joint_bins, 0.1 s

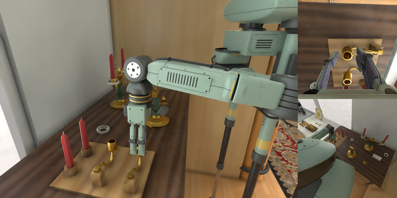R joints -92 96 81 116 -97 -96 -11, 591 249 90, 1 5 -100, 24 97 5, 51. Torso joints 613. Base. Camera 567 716 440, -1 -92 -38, -100 1 0

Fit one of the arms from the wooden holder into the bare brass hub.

128 127 129 128 129 129 128 88 128 128 128 128
